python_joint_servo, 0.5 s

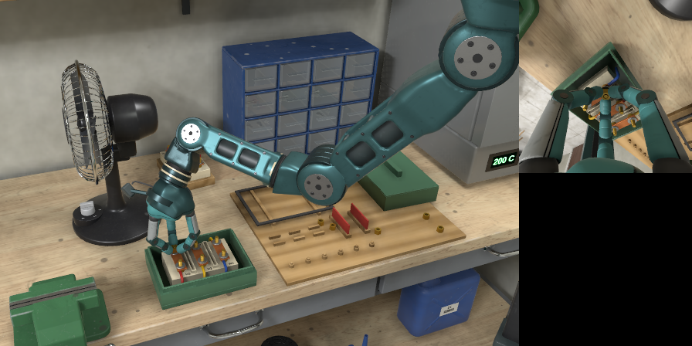R joints -12 32 70 36 -85 115, 555 166 75, 0 0 -100, -20 -98 0, 11, tips 0 -13 150, 12 7 150, -12 7 151. Torso joints 824. Base. Camera -111 836 833, 48 -70 -53, -82 -57 2
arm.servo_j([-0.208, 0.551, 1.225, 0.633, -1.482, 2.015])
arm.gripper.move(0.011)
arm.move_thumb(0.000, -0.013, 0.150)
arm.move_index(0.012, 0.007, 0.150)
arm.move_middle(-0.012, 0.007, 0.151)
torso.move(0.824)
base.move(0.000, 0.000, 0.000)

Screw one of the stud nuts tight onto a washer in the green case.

arm.servo_j([-0.207, 0.752, 0.847, 0.670, -1.806, 1.319])
arm.gripper.move(0.016)
arm.move_thumb(0.000, -0.016, 0.152)
arm.move_index(0.016, 0.009, 0.152)
arm.move_middle(-0.013, 0.007, 0.151)
